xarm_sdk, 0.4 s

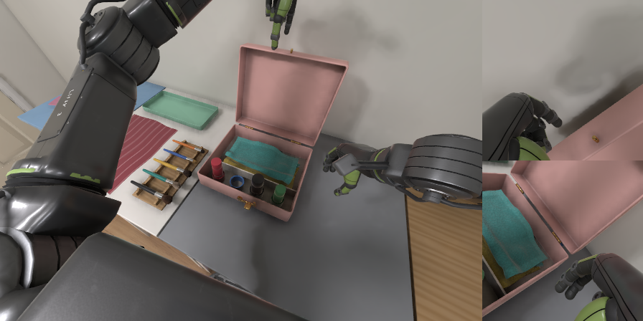R 391 -106 163, -1 4 -100, 94 33 1, 49, tips 15 14 124, 24 79 125, 6 79 125, -10 41 64, -22 40 58. L 644 109 363, 7 -2 -100, -99 13 -8, 52, tips 15 -1 124, 15 -93 126, 6 -44 74, -10 -40 66, -21 -39 59. Base. Head 19 52. Camera 94 24 535, 58 21 -78, 33 -94 0
right.set_servo_cartesian([391.3, -106.1, 163.1, 179.6, -2.1, 109.2])
right.set_gripper_position(437)
right.move_thumb(14.6, 14.4, 123.9)
right.move_index(23.6, 78.6, 125.2)
right.move_middle(6.0, 79.0, 125.1)
right.move_ring(-9.8, 40.9, 64.4)
right.move_little(-21.5, 39.7, 58.4)
left.set_servo_cartesian([644.3, 108.7, 362.8, -175.7, -0.5, -97.6])
left.set_gripper_position(461)
left.move_thumb(15.1, -1.1, 124.1)
left.move_index(14.5, -92.6, 125.6)
left.move_middle(6.4, -43.8, 74.2)
left.move_ring(-10.2, -40.2, 65.6)
left.move_little(-21.5, -38.9, 59.5)
base.move(0.0, 0.0, 0.0)
head.move(19.5, 51.6)

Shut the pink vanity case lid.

right.set_servo_cartesian([400.6, -140.0, 159.7, 179.9, -0.2, 105.5])
right.set_gripper_position(440)
right.move_thumb(14.7, 13.8, 123.9)
right.move_index(23.6, 79.4, 125.1)
right.move_middle(6.0, 79.5, 125.1)
right.move_ring(-9.8, 39.9, 65.7)
right.move_little(-21.4, 38.7, 59.7)
left.set_servo_cartesian([674.6, 95.4, 339.2, -174.6, -0.5, -96.4])
left.set_gripper_position(459)
left.move_thumb(15.1, -1.2, 124.1)
left.move_index(14.6, -92.2, 125.2)
left.move_middle(6.4, -43.8, 74.3)
left.move_ring(-10.3, -39.8, 65.8)
left.move_little(-20.6, -39.1, 59.3)
base.move(-0.1, 0.0, 0.0)
head.move(19.4, 51.6)
